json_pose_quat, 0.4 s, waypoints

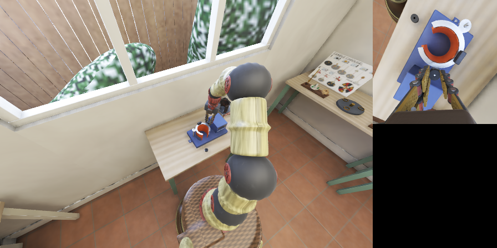R 539 -223 149, 1 0 -100, 76 65 0, 23. Camera 46 161 920, 55 -23 -80, -38 -93 0
{"arm": {"position": [0.539, -0.223, 0.149], "rotation": [0.004, 0.420, 0.907, 0.000], "gripper": 0.023}}

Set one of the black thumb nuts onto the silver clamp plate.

{"arm": {"position": [0.538, -0.223, 0.148], "rotation": [0.005, 0.797, 0.604, 0.003], "gripper": 0.013}}
